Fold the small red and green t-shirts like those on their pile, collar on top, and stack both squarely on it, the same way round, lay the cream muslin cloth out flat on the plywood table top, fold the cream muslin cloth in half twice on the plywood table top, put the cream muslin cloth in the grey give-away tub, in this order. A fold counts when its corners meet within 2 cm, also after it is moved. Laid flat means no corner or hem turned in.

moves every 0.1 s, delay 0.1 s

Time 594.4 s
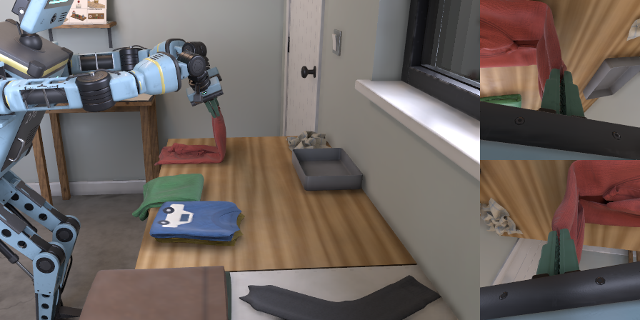C522 R481612634533587538407537495003e399576571 L479613667537586467592462505003e392579721

R500500500
hold
hold
hold
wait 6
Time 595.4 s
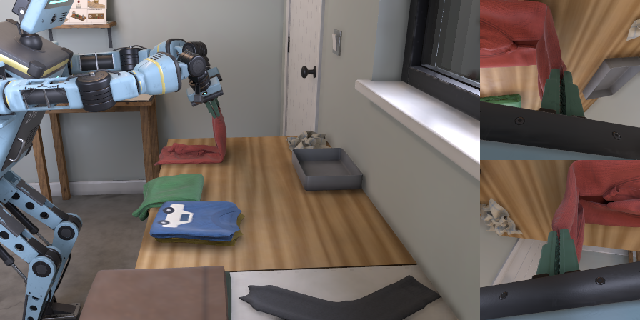C522 R481612634533587538407537495003e399576572 L479613667537586467592462505003e392579721

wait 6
R493500499500500498500 L494501499500500498500
R486501498500500496500 L487502499500500497500
R482503497500500495500 L482503499500500496500
R481505498500500495500 L481503498500500495500
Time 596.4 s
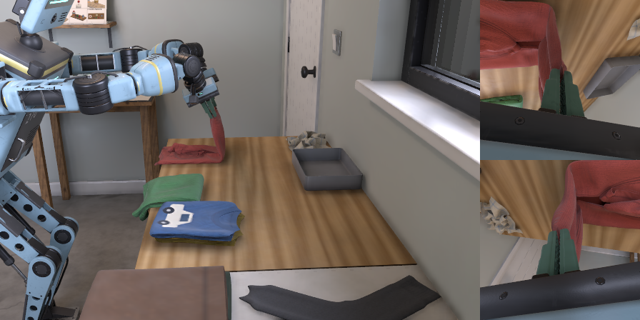C522 R476613634537585537409542495003e398577563 L474614666541585467591458505003e390580728

R480506498501500495500 L480506498501500495500
R480507498501500495500 L480508498501500495500
R479510498500500495500 L479510499500500494500
R478513499500500494500 L478512500500500494500
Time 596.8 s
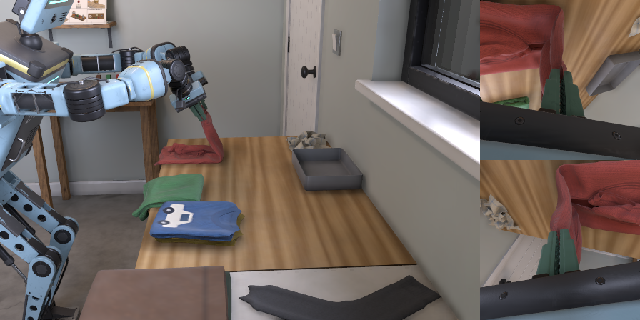C522 R467616633544582538413549496003e396579552 L465617665548581467587451505003e386583738

R478516500501499494500 L478516500500500494500
R479518499501499494500 L479519499501500494500
R481521499500500494500 L481520499501500495500
R482521499500500495500 L483520500500500495500
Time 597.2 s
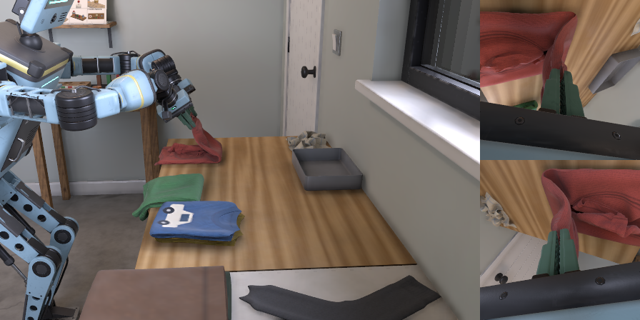C522 R458624633551577539418557495003e393584545 L456625665554577467583444504003e382588746

R484521499500500495500 L485522501500500495500
R485522499500500495500 L486523500501500495500
R487521499501500495500 L488522500501500495500
R489521500501500496500e496512495 L491522499500500495500
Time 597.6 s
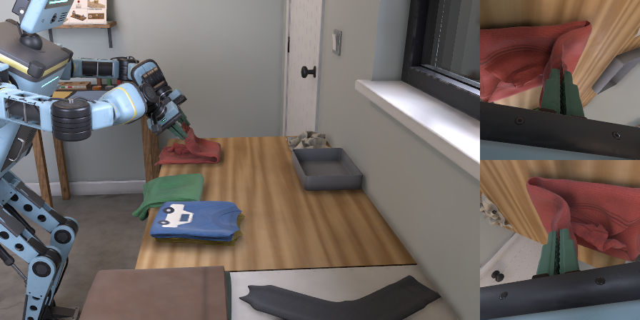C522 R451633633556573539422563495003e390590540 L449634665560573467578438504003e379594750

R492521500500500497500e497511497 L494521500500500496500
R495520500500500497500e497512498 L495520501500500497500
R496518500500500497500 L496518501500500497500
R497515500 L498516500
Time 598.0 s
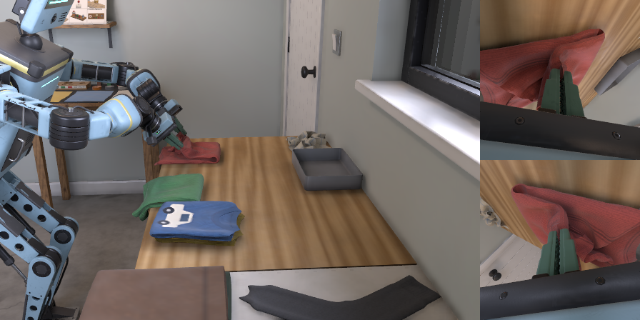C522 R449642633559570539425566495003e389595540 L447643665563570467575434504003e376600751

R499509500500501499500 L499510500500499499500
hold
R500500500500500499500
hold
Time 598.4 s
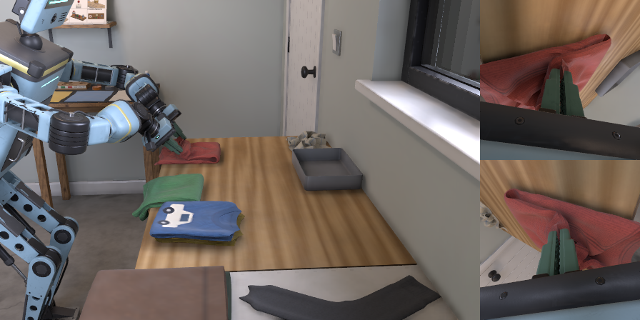C522 R448644633560569539426567496003e388597540 L447645665564569467574433504003e376602751

hold
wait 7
R500501500 L500501500
R499503500 L499503500
R499505500 L498505500
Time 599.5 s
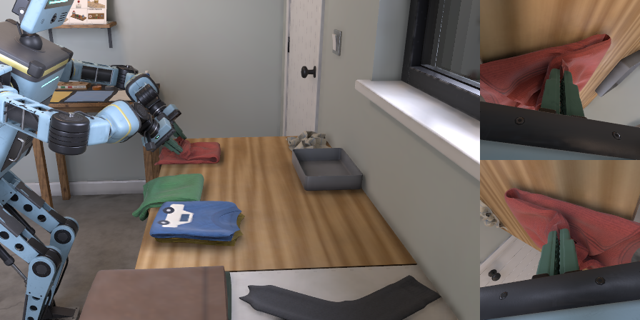C522 R448645633560569539426567496003e388597540 L447646665564569467574433504003e376602751

R498505500 L498506500
R498505500 L499506500
R498505499 L499505500
R499506499 L499505500
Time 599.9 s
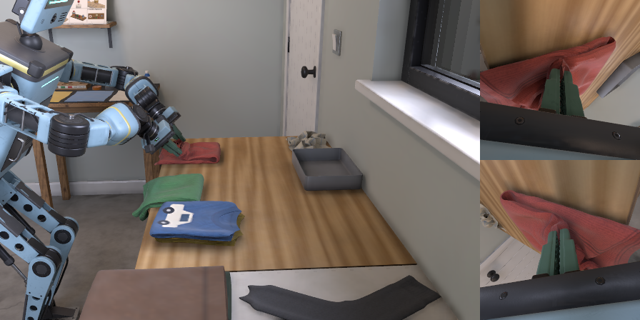C522 R447647633560569539426567496003e388599539 L446648665564569467574433504003e375604751

R499506500 L498506500
R499506500 L498506500
R499505500 L499506500
R499506500 L500506501
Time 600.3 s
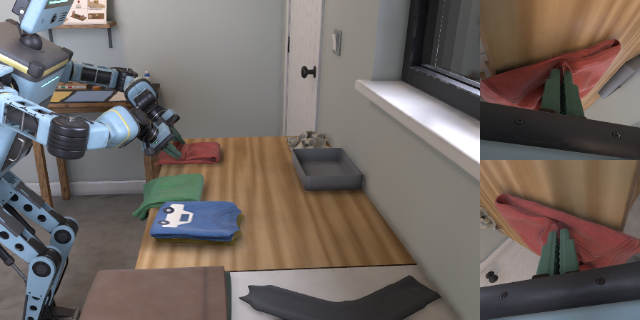C522 R447649633560569539426567496003e388600539 L445650665564569467574433504003e375605751

R500506500 L500506501
R500506500 L500506500
R500504500 L500505500501500500500
L500504500
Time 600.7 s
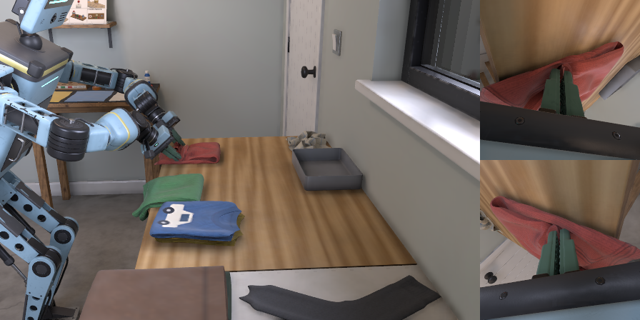C522 R447651633561569539426567496003e387602540 L445652665565569467574433504003e375606751

R501500500 L500500500500500500500
hold
hold
hold
hold
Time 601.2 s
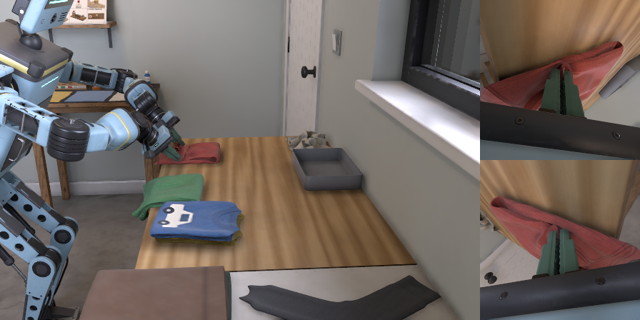C522 R447651633561569539426567496003e387602540 L445652665565569467574433504003e374606751

hold
R500501499
L500502500
R499501500 L499502500
R498501500 L497502500
R496501500 L495502500
R494501499 L493502500
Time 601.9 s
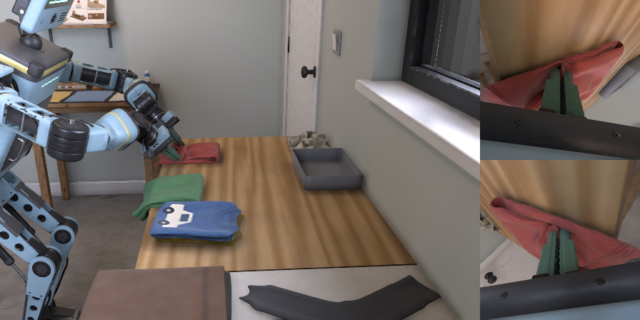C522 R446651633561569539426567496003e387602539 L444652665565569467574433504003e374606751

R492501499 L491501500
R491501499 L490501500
R492501499 L490502500
R492501499 L490501500
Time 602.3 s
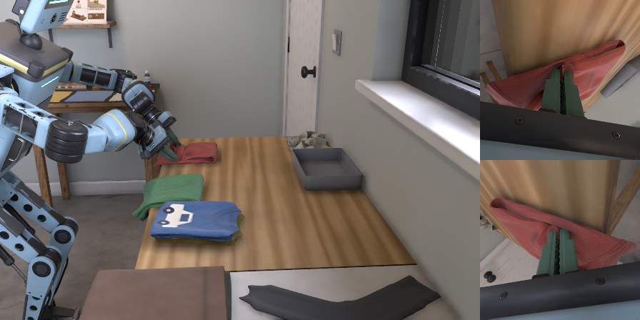C522 R443651632561569539426567496003e386603538 L441652664565569467574433504003e373607752

R493500500 L492501500
R495500500 L493502500
R497501500 L495502500
R498501499
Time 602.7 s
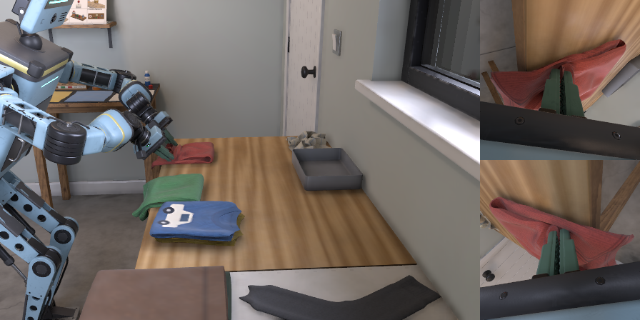C522 R440651632561569539426567496003e386603537 L437652664565569467574433504003e372608753

hold
L499501500
hold
hold
hold
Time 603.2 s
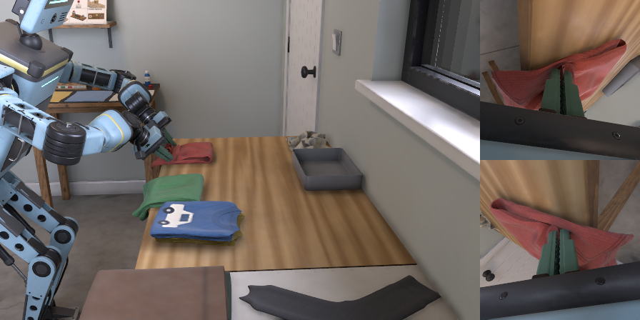C522 R440651632561569539426567496003e385603537 L437652664565569467574433504003e372608753

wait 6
R500497500 L500498501501500501500
R499493500 L500494501
R499490500 L501491500
R498489500 L501490500
R497489500 L500490500
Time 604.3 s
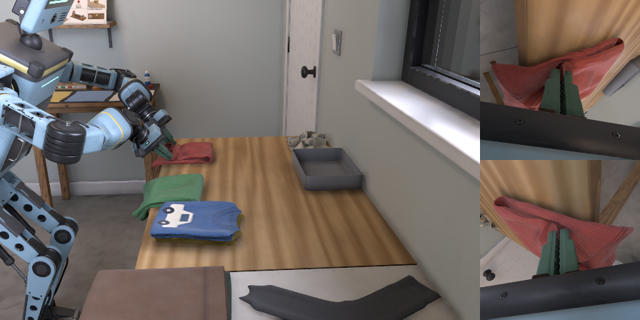C522 R439648632560569539426567496003e386601537 L437649665564570468575433504003e373606753

R496489499 L499489500500500499500
R494488499500500498500 L495489500501500498500
R492489499500501497500 L492490500501500497500
R491493499 L491494500
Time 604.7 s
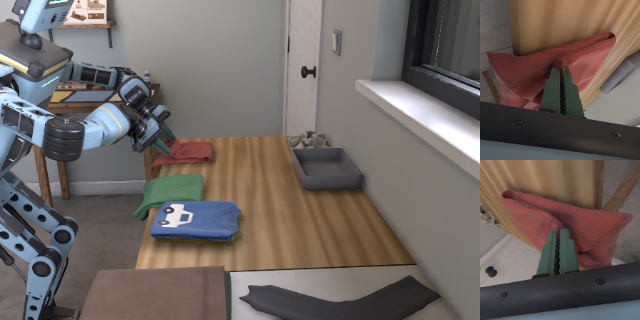C522 R437643632562568539427568496003e385600536 L436645664565569468573432503003e373604754

R491498500501500498500e498500497 L491499500500500498500
R492502500e498501497 L492503500
R492505500500500499500 L493505499500500499500
R492508499 L494507499500500499500
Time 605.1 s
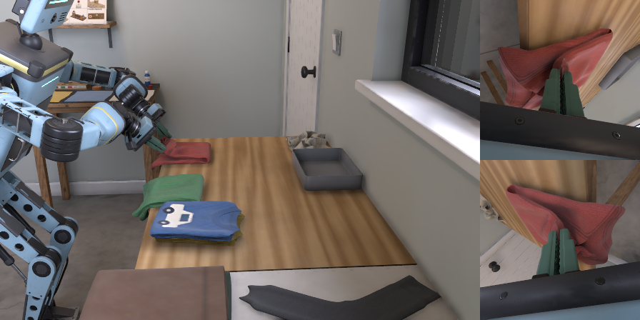C522 R433643632563567539429570497003e385601535 L432644664567567468572430503003e371606755

R494508500500500499500 L495508500500500499500
R497505500 L497506500
R498502500
hold
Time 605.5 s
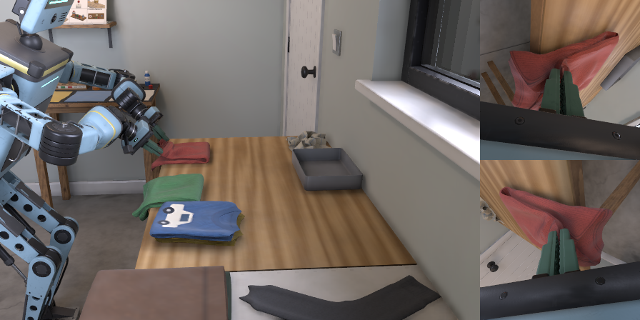C522 R431645632564566539429570497003e384602534 L430647664567567468571430503003e370608755

hold
hold
hold
R501500500500500500510 L500500500500500500510
hold
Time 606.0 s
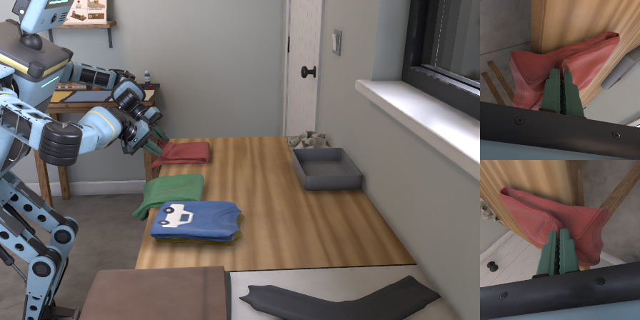C522 R431645632564566539429570497005e384602534 L430647664567567468571430503012e370608755

hold
hold
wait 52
B496500500
B484500500
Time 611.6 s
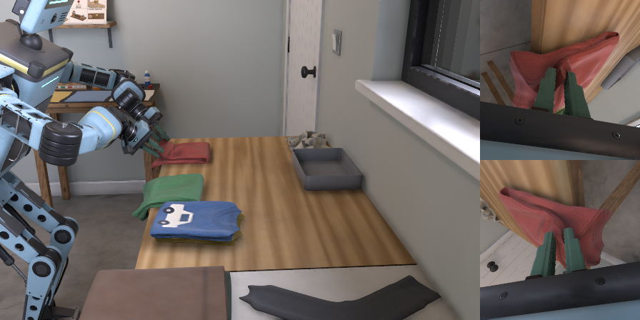C522 R431646632564566539429570497013e383602534 L430647664567567468571430503013e370608755

R498499500 B470500500
B465500500
B473500500
hold
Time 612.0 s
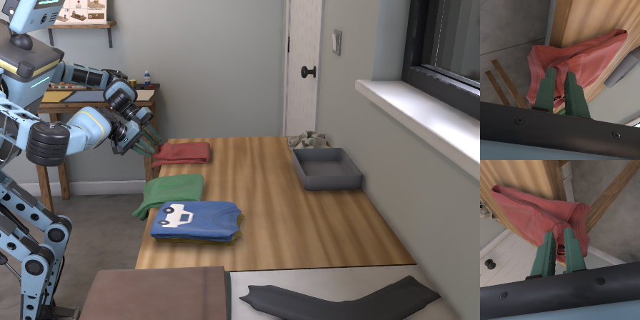C522 R418645631564566539429571497013e371602534 L418646663568566468571429503013e357608755

hold
hold
hold
hold
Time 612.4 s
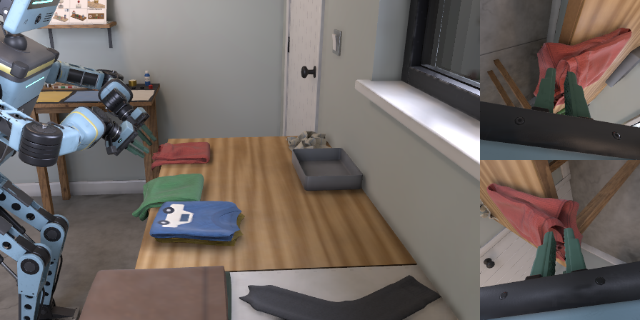C522 R418646631564566539429570497013e371602534 L418647664567567468571430503013e358608755

L499499500
hold
hold
hold
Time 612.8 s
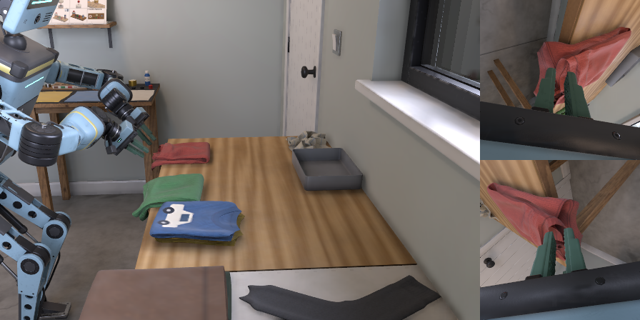C522 R418645631564566539429570497013e371602534 L417647663567567468571430503013e357608755

R500500500500500500507 L499499500500500500506
R500500500500500500514 L499499500500500500514
L499499499
R500499500500500499510 L499500499500500499509
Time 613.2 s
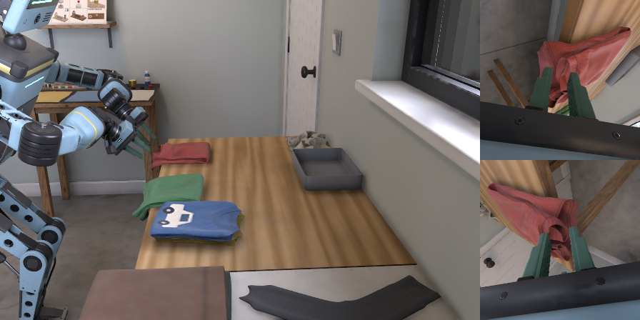C522 R418645631564566539429570497027e371602534 L417647663567567468571430503027e357608755

L498500499
R501500500500500500510 L498500500500500500510
L499499500500500500500
R501500500500500500511 L500499500500500499512
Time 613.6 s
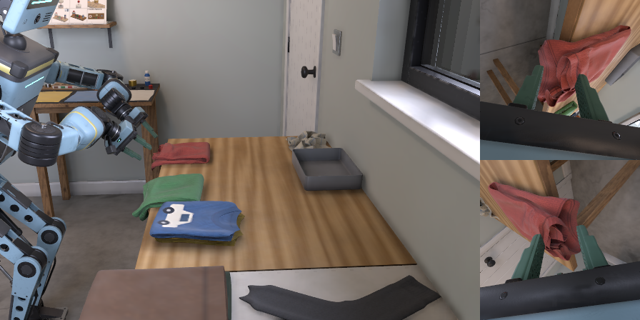C522 R418645631564566539430571497047e371603534 L416646663568566468571429503046e357608755

hold
R501500500500500499512 L499500500500500500511
hold
R502500501500500499511 L500500500500500499511
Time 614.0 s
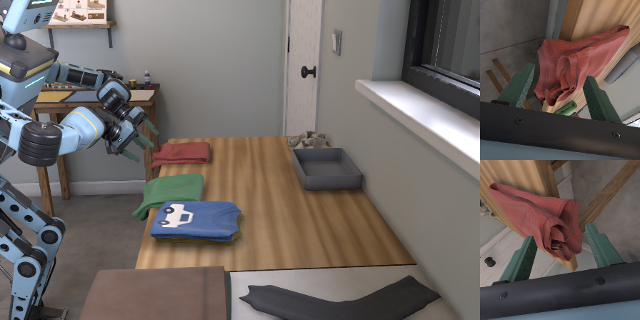C522 R419645631565565539430571497070e371603534 L416646663568566468570429503070e357608755

hold
R503501500500499500510 L501501500500500499511
R506506500500499499500 L504506500
R510512501500500498510 L508513500500500499509
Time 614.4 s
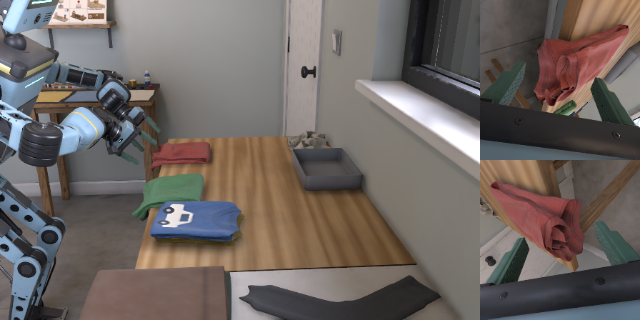C522 R420645631565565540431572496091e371603534 L417646663569564468569428504092e357609755

R513518501 L513518501500500498500
R515520501500500499507 L517519501500500498507
R517516501500500498500 L518516501
R516511501 L517510501500500499500
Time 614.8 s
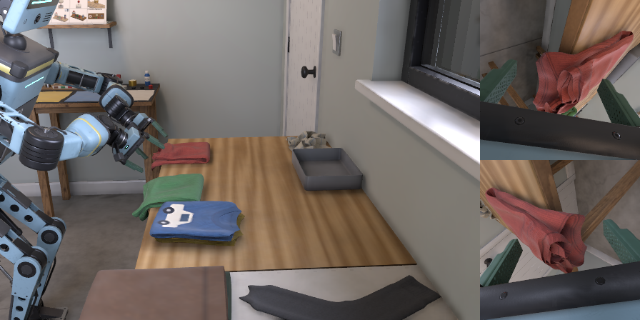C522 R426653632566563539432574496108e371607536 L422654663571563468567426503108e357612752

R516505501500500499500 L516504501500500498500
R515502501500500499500e504497505 L515502501
R515500501e504496504 L515500501
R513500501501500499500e503498504 L514500501500499499500
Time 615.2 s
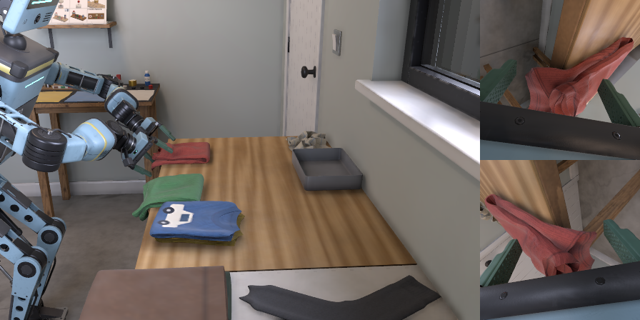C522 R432655632568562540434575496108e372607539 L429656664572562468566425503108e358613751

R508500500 L508500501
L502500500
hold
hold
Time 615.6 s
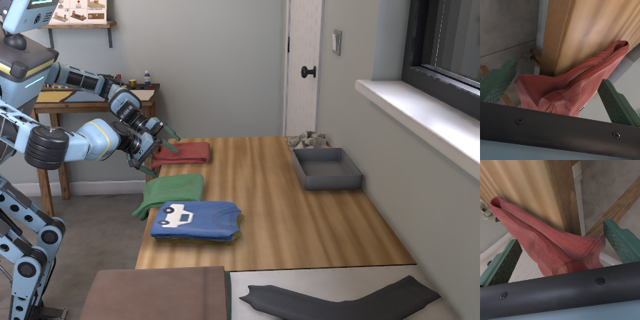C522 R435655632568561540434575497108e373607539 L432656664572561469565425504108e359613750

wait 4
R499498500500500500491 L499498500500500500492
R498497500500500500483 L498497500500500500484
R498496500 L497496500
R498496500500500500491 L497496500500500500491
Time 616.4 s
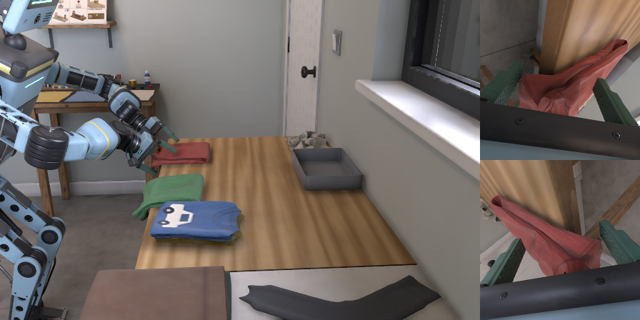C522 R435654632568561540434575497091e372606539 L432655664572561469565425504092e359612750

R498496500 L498496500
R497496500500500500492 L498496500500500500492
R497496500 L498497500e501495502
R498497500500500500493 L498497500500500500493
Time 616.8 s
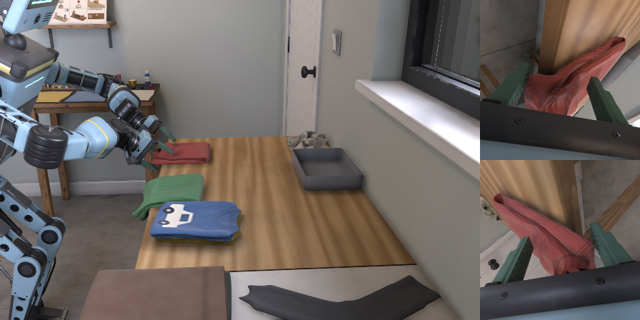C522 R434653632568561540434575497075e372606538 L431653664572561469565424504075e359611751

R499498500 L498497500
R499498500499500500493 L498497500500500500493
R498497500 L498498500
R497497500500500500493 L498498500500500500492
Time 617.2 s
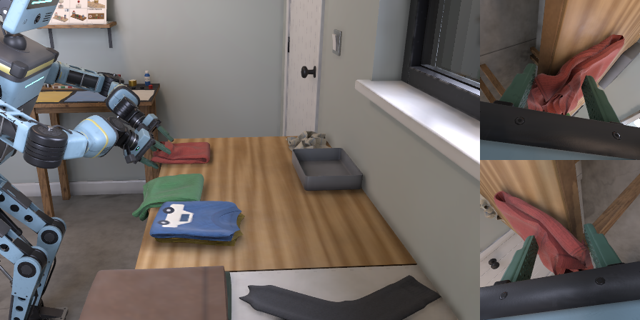C522 R433651632568562539434575496061e373605538 L430652664572561468566425504061e359610751

L499498500500500500493
R499499499500500500492 L499498500500500500493
R499498500500500500493 L498498500
R499498500500500500493 L498498500500500500492
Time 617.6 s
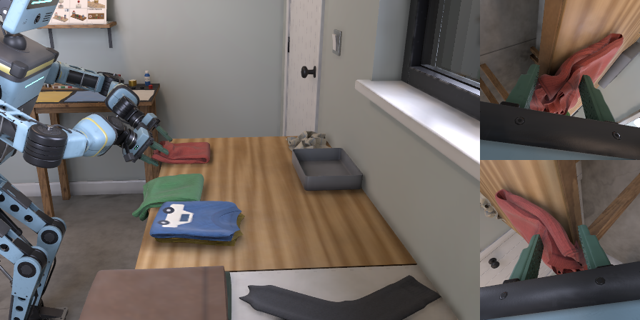C522 R432651632568562540434575496046e372605537 L429652664572561469566425504046e359610752

R499499500
R499500499500500500496
R499500500 L499500500
hold
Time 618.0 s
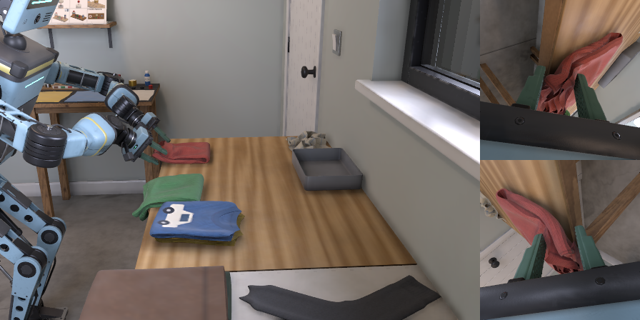C522 R432650632568561540434575496041e372605537 L429651664572561469566425504039e359610752

L500500500
R500500500500500500490 L500500500500500500492
hold
R499500500
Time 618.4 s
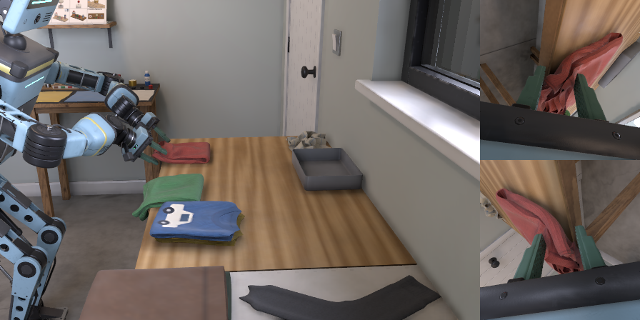C522 R432650632568561540434575496031e372605537 L428651664572561468566425504031e359610752

hold
R500500500500500500492 L500500500500500500492
R500500500 L499501500
R499501500500500500492 L499501500500500500491
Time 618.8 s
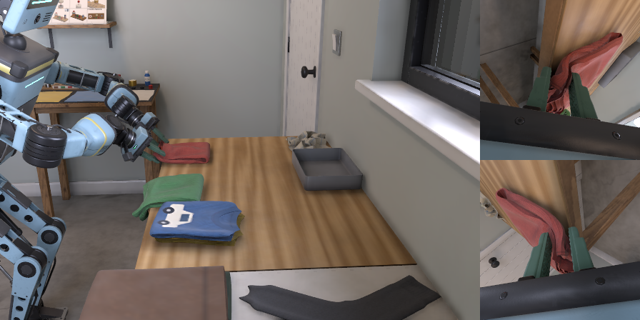C522 R432650632568561540434575496023e372605537 L428651664572561468566425504023e359610752

L499501500
R499501499500500500494 L499501500500500500494
R499502499 L499502500
R499502500 L499502500500500500495
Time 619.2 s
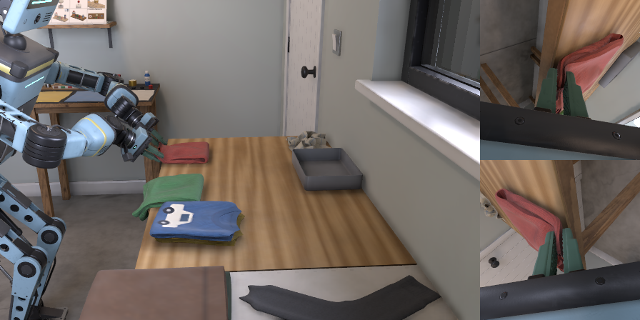C522 R431651632568561540434575496009e372605537 L428652664572561468566425504010e358611752

R499502500 L500502500500500500495
R500502500 L500502500
R500502500 L499502500
hold
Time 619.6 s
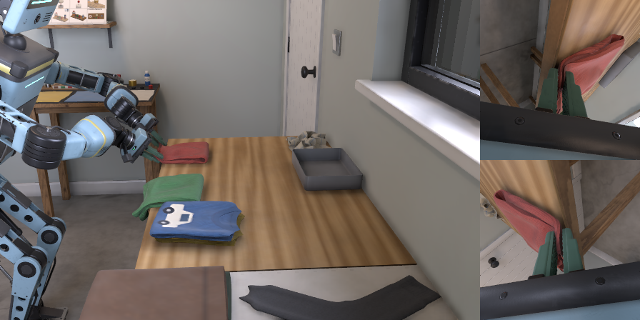C522 R431651632568561540435575496009e372606537 L428652664573561468565424504008e358611752

L500501500
R500501500500500500495
R500501500500500500495
R500500500500500500495
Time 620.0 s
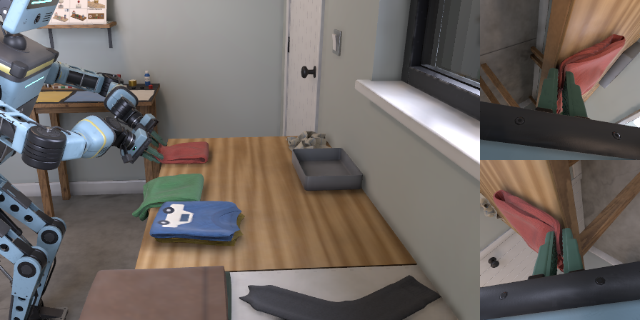C522 R431651632569561540435576496007e372606537 L428652664573561468565424504008e358611752

hold
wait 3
R500496500500500503500 L501495500500501502500
R501490500499500504500 L502488500500501503500
R503485500499500504500 L502484500500500503500
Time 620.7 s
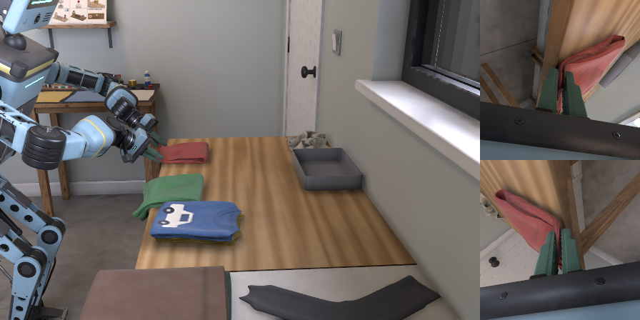C522 R431650632567562540433575497007e372604537 L428651664571562468567426503008e359609752

R503483500500500504500 L502483500500500504500
R504481500500500504500 L503482499500500504500
R504482500499500505500e506481502 L504481500500500505500
R505481501499500506500e506480502 L505480500499500506500
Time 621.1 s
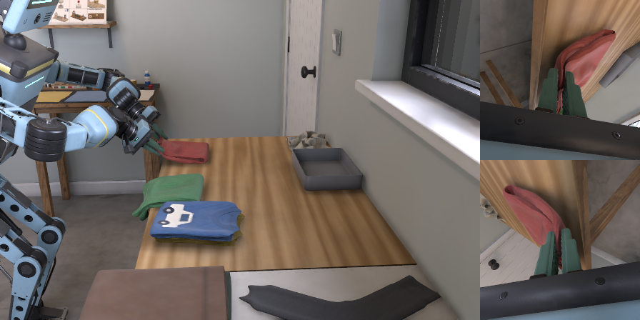C522 R432643632564566539429571496007e374598537 L429644664568566468571429504008e361604752

R506480500499500507500e506480504 L506479500499500507500
R507479500499500508500e505481504 L506479500500501507500e508479497
R508478501500500508500e505481505 L507478501500501508500e508479496
R508477501500500508500 L507478500499500508500e508482494
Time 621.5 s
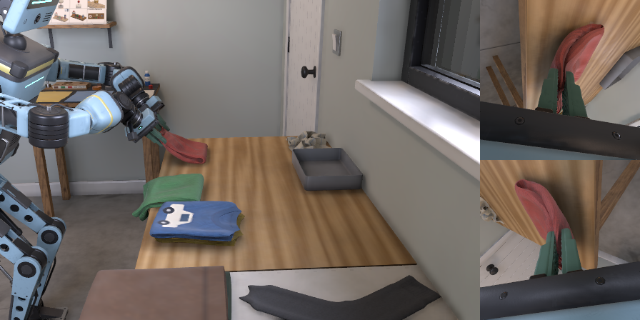C522 R436633632555574539421562496007e377589539 L432633664560573468579438504008e364595750

R508477500499500508500 L507477500499500508500e508483493
R506477500499500508500 L505476500500500509500e508482492
R504477501499500509500 L504476500500500509500e506483494
R503476501499500510500 L503476500499501509500
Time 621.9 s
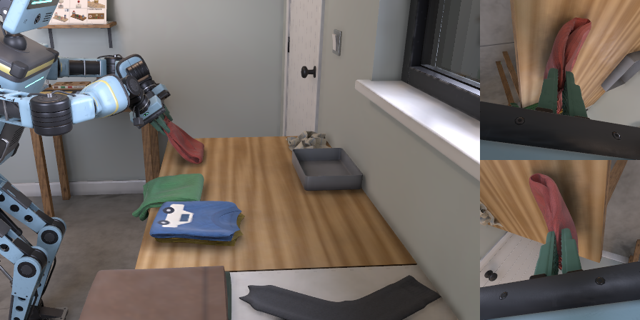C522 R438624632547579538415553495006e379582543 L435625664551579467585447505008e368588747

R503477500499500510500 L502477500499501510500
R503477500500500510500 L502477500499500510500
R502478500500500510500 L501477499500500510500
R501478500499500509500 L500477500500500510500
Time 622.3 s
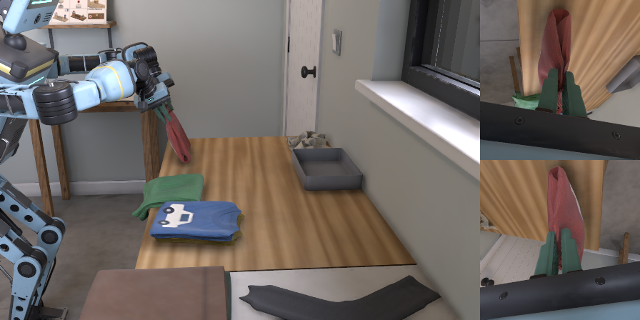C522 R440614632535586538408540495006e381577547 L436615664539585466591460505008e370582743

R499479500499500509500 L499478500499500510500
R498479500499500509500 L498479500499500509500
R498480500499500509500 L497480499499501509500
R497480500500500509500 L497481499500500509500
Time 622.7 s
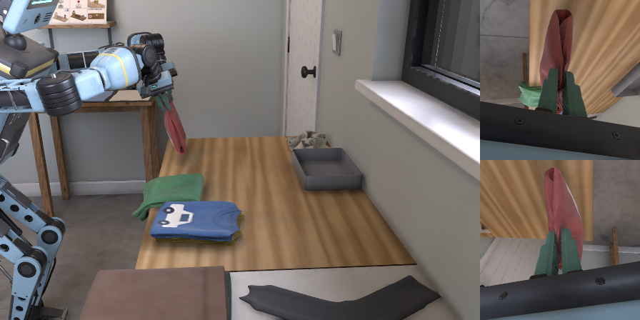C522 R439605632523590537404527495006e382572552 L436605664527590465596473505008e373577738

R497482500500500509500 L497482500500500509500
R497484499499500508500 L496482500500500508500
R497484500499500507500 L496484500499500507500
R496485500499500507500 L496485500499500507500
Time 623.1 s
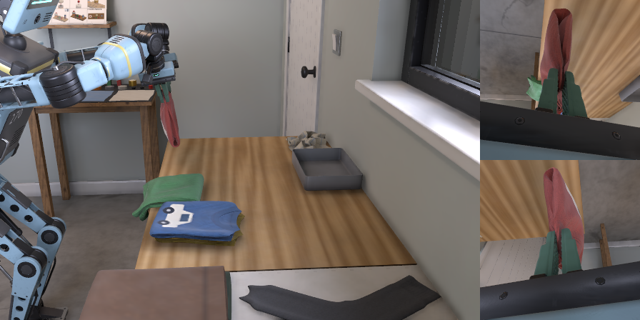C522 R438596632511593536401513495006e383568557 L434597664515592465599486506008e374572734

R497486500499500507500 L496487500500500507500
R497488500500500506500 L496487499500500506500
R496490500500500505500 L496489499500501505500
R497493499500500503500 L498493500500500503500
